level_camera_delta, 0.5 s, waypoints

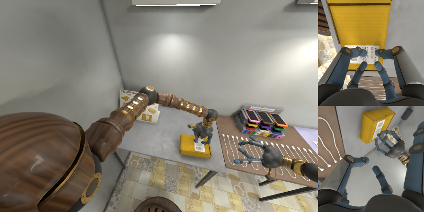R 545 679 338, -61 45 66, -19 -88 42, 22, tips 0 -21 178, 144 0 160, 0 20 179, -146 0 157. L 326 778 456, 0 100 -1, -58 0 82, 41, tips 0 30 178, 29 0 178, 0 -30 178, -29 0 178. Base. Head 25 42. Camera 1699, 0 67 74, 100 0 0

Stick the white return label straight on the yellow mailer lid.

R500500500500500500501i503500497m500500500r501500500 L500518502500500500497t500499501i501500501m500500501r500500501 B500500500
